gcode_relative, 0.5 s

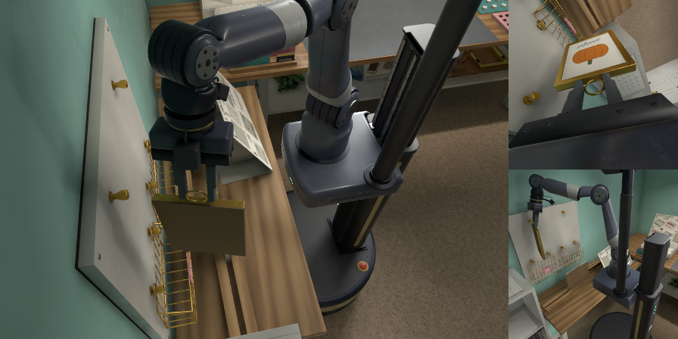R 430 341 628, 8 26 -96, -95 30 0, 35. Base. Camera 405 672 1136, -11 -57 -81, -98 20 0

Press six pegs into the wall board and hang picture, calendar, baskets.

G91 G1 X20.9 Y-7.6 Z11.8 A0.3 B0.2 C-20.2 S0.1
